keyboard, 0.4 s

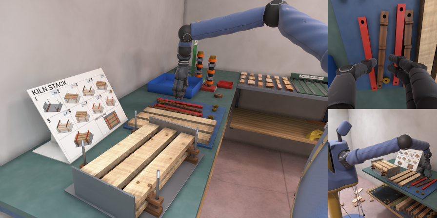R 120 428 1244, -1 100 -1, -50 -1 -87, 29, tips 0 -26 177, 15 25 178, -15 25 178. Base. Camera 1372, 2 39 92, 100 -5 0

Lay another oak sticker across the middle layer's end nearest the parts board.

> d2 f48 s2 e1
